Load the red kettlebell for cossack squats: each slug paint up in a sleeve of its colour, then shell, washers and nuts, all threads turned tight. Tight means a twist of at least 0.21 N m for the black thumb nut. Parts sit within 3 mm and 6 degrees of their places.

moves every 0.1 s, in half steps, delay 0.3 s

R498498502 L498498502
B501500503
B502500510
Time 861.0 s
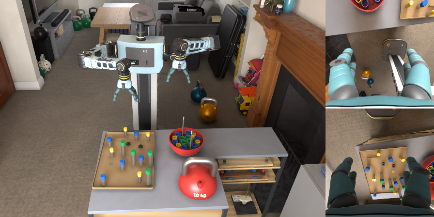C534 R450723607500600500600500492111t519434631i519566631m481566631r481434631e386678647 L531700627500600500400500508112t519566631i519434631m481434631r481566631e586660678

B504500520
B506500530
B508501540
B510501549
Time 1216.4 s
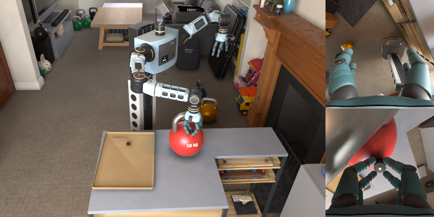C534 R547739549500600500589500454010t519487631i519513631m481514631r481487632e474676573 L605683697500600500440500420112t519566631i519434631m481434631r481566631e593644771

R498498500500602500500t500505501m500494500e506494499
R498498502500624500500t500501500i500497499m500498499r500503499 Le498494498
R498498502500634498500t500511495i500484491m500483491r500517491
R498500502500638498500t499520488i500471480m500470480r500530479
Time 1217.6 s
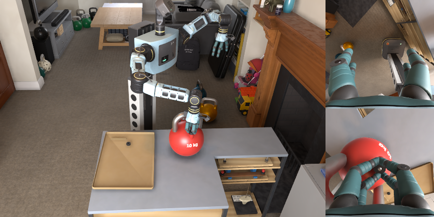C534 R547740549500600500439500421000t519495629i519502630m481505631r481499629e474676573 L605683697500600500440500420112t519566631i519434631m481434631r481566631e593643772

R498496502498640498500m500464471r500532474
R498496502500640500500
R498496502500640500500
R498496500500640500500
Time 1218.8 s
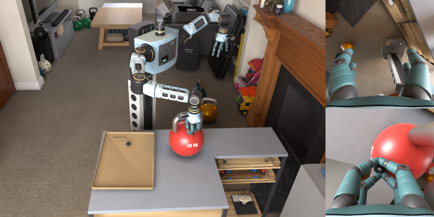C534 R547740549500600500483500599000t519494629i519502629m481507632r481501629e474677573 L605683697500600500440500420112t519566631i519434631m481434631r481566631e593643772

R498496502500636500500t500521488i500472479m500466475r500525481
R498496502500626500500t500517491i500477485m500470481r500521486
R498496502500612500500t500519490i500476483m500468478r500522484
R498496502500602500500t499521487i500474480m500464474r500525481
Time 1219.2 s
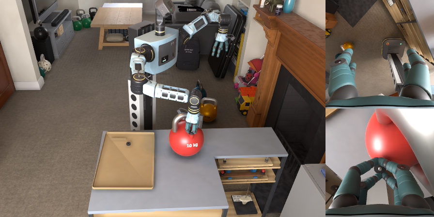C534 R547740549500600500557500582000t519494630i519501629m481508632r481502628e474678573 L605683697500600500440500420112t519566631i519434631m481434631r481566631e593643771

R498496502500594500500t499524485i500471477m500461470r500528478
R500496502500568500500t499526484i500470476m500459468r500528477
R500498502
R500500502500516500500i500472477
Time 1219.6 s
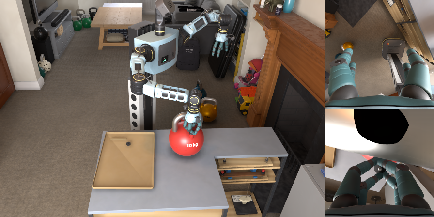C534 R547740549500600500592500540000t519493631i519500628m481510633r481502628e474679573 L605683697500600500440500420112t519566631i519434631m481434631r481566631e593643771

hold
Rt500529482
hold
Rt500526484i500476481m500461472r500523482
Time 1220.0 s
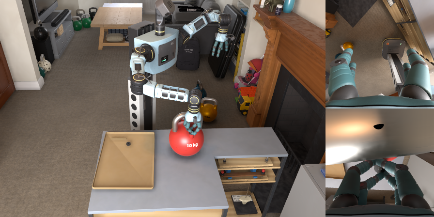C534 R547739549500600500599500512000t519490632i519497627m481511633r481504627e474679573 L605683697500600500440500420112t519566631i519434631m481434631r481566631e593643771

R500498500t500515492i500491493m500476486r500508494
R500498500500492500500t500501498i500510502m500496496r500489503
R498498500500478500500t500496499i500518504m500504498r500481504
R500498502500448500500r500482505
R498500500500412500500i500518505r500481505
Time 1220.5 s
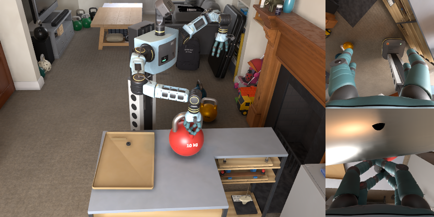C534 R547739549500600500599500513000t519488631i519498627m481512633r481503626e474679573 L605683697500600500440500420112t519566631i519434631m481434631r481566631e593643771

R498504500500382500500i500517505r500482506
R496504501500366500500i500507502r500484505
R496500503500360500500i500501500r500494502
R496498503498360500500i500497499r500502499e504492499
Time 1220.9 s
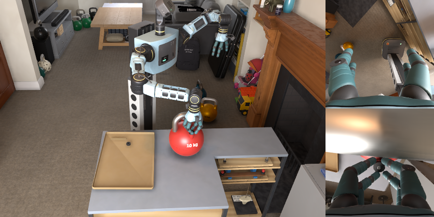C534 R547739549500600500591500542011t519485631i519513631m481514631r481489629e474679573 L606683697500600500440500420112t519566631i519434631m481434631r481566631e593643771

R498498502498358500500r500505499
R500498500500358500500r500505499
R498500500500358500500i500499500
R498498500500358500500
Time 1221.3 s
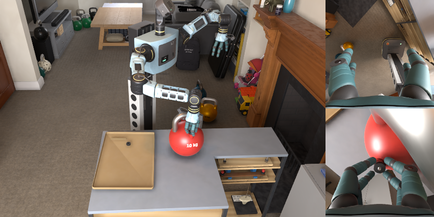C534 R547739549500600500527500596014t519485631i519516631m481515631r481482632e474678573 L605683697500600500440500420112t519566631i519434631m481434631r481566631e593643772

R498500502500382500500
R498502502500424500500
R498504502
hold
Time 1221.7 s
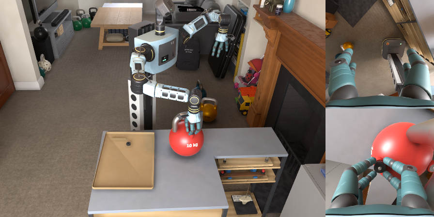C534 R547739549500600500453500588014t519485631i519515631m481515631r481485631e474678573 L605683697500600500440500420112t519566631i519434631m481434631r481566631e593643772

R498502500498496500500
hold
hold
R498498502
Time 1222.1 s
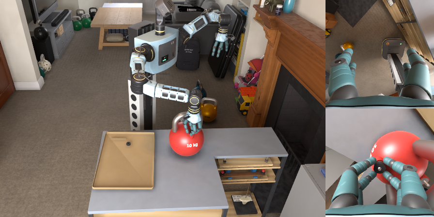C534 R547740549500600500439500580014t519485631i519515631m481515631r481485631e474678573 L605683697500600500440500420112t519566631i519434631m481434631r481566631e593643772

Rt500504500i500495500m500495500r500506500
hold
Rt500504500i500495500m500495500r500506500
Rt500504500i500495500m500495500r500506500
Rt500504500i500495500m500495500r500506500
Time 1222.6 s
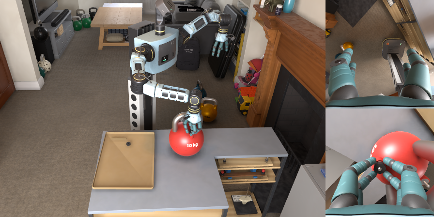C534 R547740549500600500439500579010t519487631i519513631m481513631r481487631e474678573 L605683697500600500440500420112t519566631i519434631m481434631r481566631e593643772

Rt500504500i500495500m500495500
Rt500504500i500495500m500496500
Rt500504499i500492497m500492497r500509496
R498498500500504500500t500514493i500477487m500477487r500524486
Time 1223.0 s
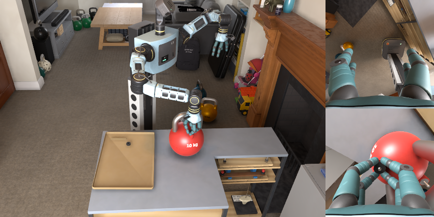C534 R547740549500600500439500579001t519491631i519509631m481508631r481492632e474678573 L605683697500600500440500420112t519566631i519434631m481434631r481566631e593643772

R498498500500530500500t500519489i500471481m500470481r500531480
R498498500500558500500r500527482
R498496500500580498500t499517489i500473480m500471479r500529479
R498498500500590498500t499521487i500470477m500467475r500532476
R498498500500594500500t499523485i500467473m500463470r500533472
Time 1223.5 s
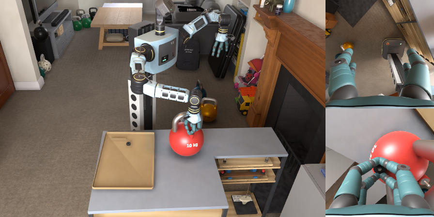C534 R547740549500600500442500581000t519496629i519502630m481503630r481498630e474678573 L605683697500600500440500420112t519566631i519434631m481434631r481566631e593643772

R498498500500596500500r500532473
R498498500500596500500m500460469
R498498500500592500500r500526478e504494499
R497500496500566500500i500468474m500457467
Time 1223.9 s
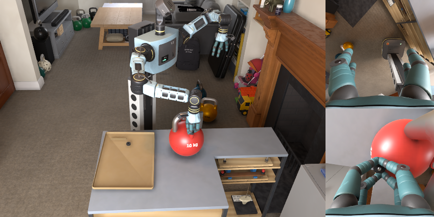C534 R547740549500600500490500599000t520494630i519502630m481509633r481503628e474679573 L605683697500600500440500420112t519566631i519434631m481434631r481566631e593643772

R497500494500538500500
hold
hold
hold
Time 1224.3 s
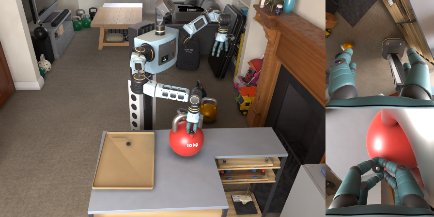C534 R547739550500600500534500594000t520494630i519501629m481511633r481505626e474678573 L606683698500600500440500420112t519566631i519434631m481434631r481566631e593643771

hold
R495502495500530500500
R495502495500560500500
R495502495500582500500t499526484
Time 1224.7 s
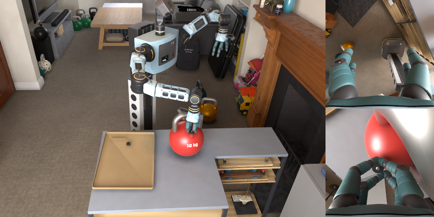C534 R547739550500600500538500593000t520493630i519501629m481511633r481505626e474678573 L606683698500600500440500420112t519566631i519434631m481434631r481566631e593643771

R495504495500588500500
R493504495500566500500
hold
hold
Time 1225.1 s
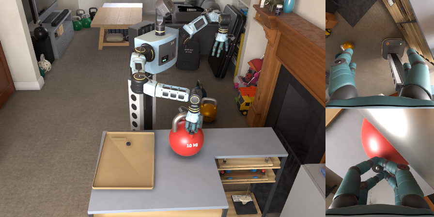C534 R547739550500600500559500581000t520493630i519502629m481511633r481505626e474678573 L606683698500600500440500420112t519566631i519434631m481434631r481566631e593643771

hold
hold
hold
R493500497t499522487i500472478m500460471r500523482
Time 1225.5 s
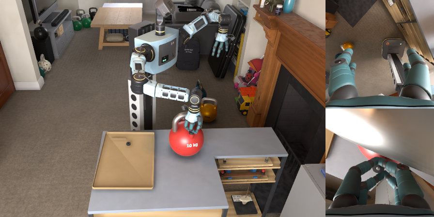C534 R547739550500600500579500561000t520494630i519501629m481511633r481505626e474678573 L606683698500600500440500420112t519566631i519434631m481434631r481566631e593643771

R493498497500498500500t499510494i500487491m500475485r500508494
R493498497500484500500t499496500i500507500m500496496r500488503
R493498497500464500500t499491501i500514502m500503498r500480505
R493498497500432500500i500515503m500503498r500481505
R494500499500404502500t499491502i500514503r500479506
R494502499500382502500i500507502r500480506
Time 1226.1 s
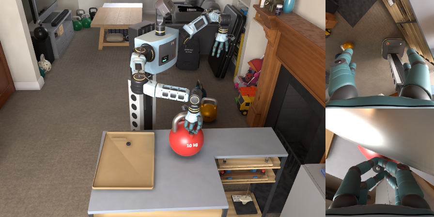C534 R547739550500600500578500562000t519494629i519501628m481512633r481504626e474678573 L606683698500600500440500420112t519566631i519434631m481434631r481566631e593643771

R496502501500374502500t500498500i500502500r500481505
R498500500500370500500t500501500r500494502
R500498502500372500500r500503499
R498498502500372500500r500506499
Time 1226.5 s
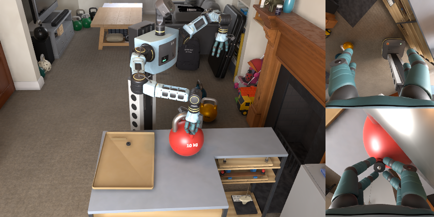C534 R547739549500600500536500593016t518483632i519516631m481515631r481483631e474678573 L605683697500600500439500420112t519566631i519434631m481434631r481566631e593643771

R498498502500378500500
R498502500500410500500
R498504500
hold
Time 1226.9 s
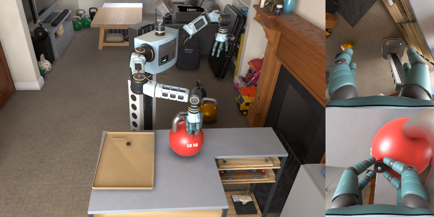C534 R547739549500600500474500597014t519485631i519515631m481515631r481482632e474678573 L605683697500600500440500420112t519566631i519434631m481434631r481566631e593643771

hold
hold
hold
Rt500506499i500496500m500495500r500506499
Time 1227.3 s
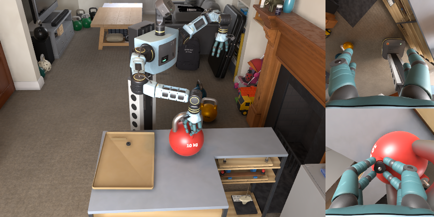C534 R547740549500600500440500580014t519485631i519515631m481515631r481484631e474678573 L605683697500600500440500420112t519566631i519434631m481434631r481566631e593643771

hold
R498500502t500506500i500496500r500506500
Rt500504500i500496500m500495500r500504500
Rt500504500i500496500m500495500r500504500
Rt500505500i500496500m500495500r500505500
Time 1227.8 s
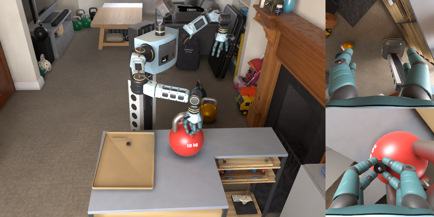C534 R547740549500600500439500579006t519490631i519512631m481512631r481489631e474678573 L605683697500600500440500420112t519566631i519434631m481434631r481566631e593643771

Ri500496500m500495500r500505500
Ri500496500
Rt500506497i500493497m500492496r500508496
Rt500516492i500478488m500477487r500523487
Rt500525484i500466476m500465474r500535475
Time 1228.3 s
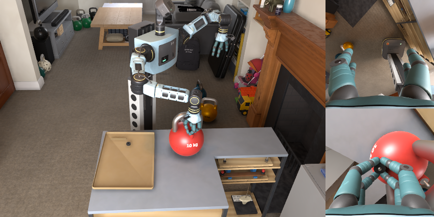C534 R547740549500600500439500580000t519494632i519508631m481507632r481493632e474678573 L605683697500600500440500420112t519566631i519434631m481434631r481566631e593643771

R498498502i500466476r500532476
Ri500470478m500468476
Ri500469477
R498498502500504498500t498522485i500469476m500467474r500532475
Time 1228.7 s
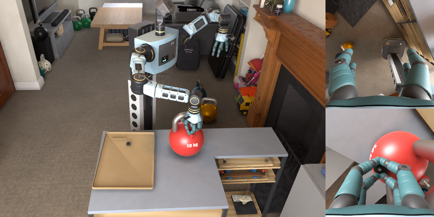C534 R547740549500600500439500580000t520498630i519504630m481503630r481497630e474678573 L605683697500600500440500420112t519566631i519434631m481434631r481566631e593643772

R498498502500528498500i500468476
R498498502500556500500t498523485i500467475m500466473r500533474
R498498502500580500500t499524484i500467474m500465472r500533473e504492499
R498498500500590500500
R500498500498594500500
R500498498500596500500
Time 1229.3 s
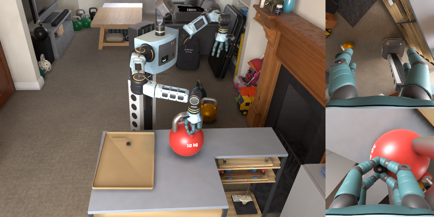C534 R547740549500600500449500586000t520497630i519504630m481504631r481497630e474678573 L605683697500600500440500420112t519566631i519434631m481434631r481566631e593643772

R499498496500596500500m500463470
R497498496500590500500
R498498498500566500500
R498498502r500531475
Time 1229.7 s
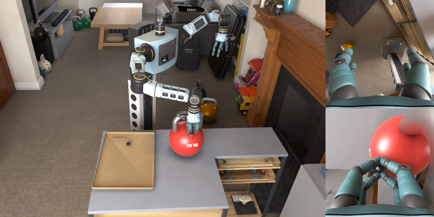C534 R547740550500600500497500600000t520498630i519504630m481506632r481498629e474678573 L605683698500600500440500420112t519566631i519434631m481434631r481566631e593643772

hold
Rt498524484
hold
hold
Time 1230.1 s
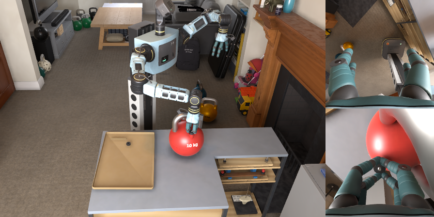C534 R547740549500600500536500593000t521497630i519504630m481507632r481500628e474678573 L605683697500600500440500420112t519566631i519434631m481434631r481566631e593643771

R498498502500530500500r500529477
R498498502500560500500
R498498502500582500500
R498498502498586500500m500460468
